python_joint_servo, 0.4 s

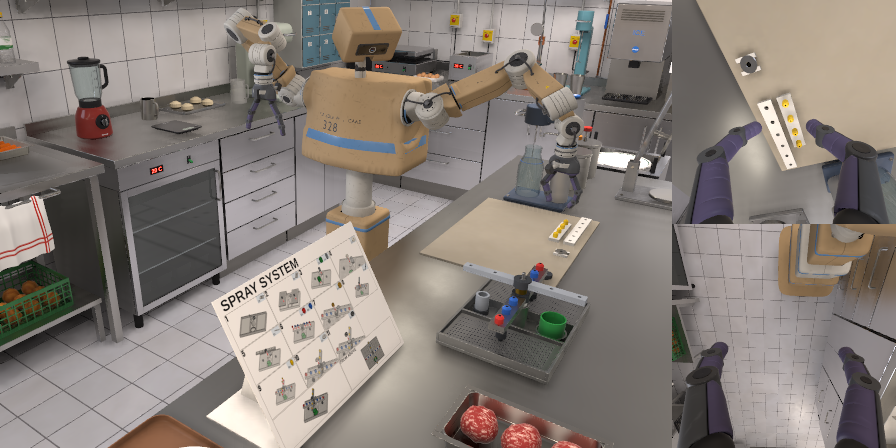R joints 149 26 -110 119 -71 49 92, 287 -192 289, 0 0 -100, 0 100 0, 126, tips 0 -74 146, 0 74 147. L joints 38 131 -75 89 -66 28 133, -5 705 145, -10 2 -100, -27 -96 0, 52, tips 0 34 146, 0 -34 147. Torso joints 550. Base. Camera 1727 1065 774, -76 -51 -40, -56 83 1
right.servo_j([2.609, 0.462, -1.914, 2.081, -1.235, 0.862, 1.609])
right.gripper.move(0.126)
right.move_thumb(0.000, -0.074, 0.146)
right.move_index(0.000, 0.074, 0.147)
left.servo_j([0.663, 2.292, -1.302, 1.546, -1.155, 0.495, 2.317])
left.gripper.move(0.052)
left.move_thumb(0.000, 0.034, 0.146)
left.move_index(0.000, -0.034, 0.147)
torso.move(0.550)
base.move(0.000, 0.000, 0.000)

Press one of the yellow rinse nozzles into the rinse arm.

left.servo_j([0.760, 2.236, -1.451, 1.556, -1.072, 0.410, 2.335])
left.gripper.move(0.024)
left.move_thumb(0.000, 0.022, 0.145)
left.move_index(0.000, -0.020, 0.145)
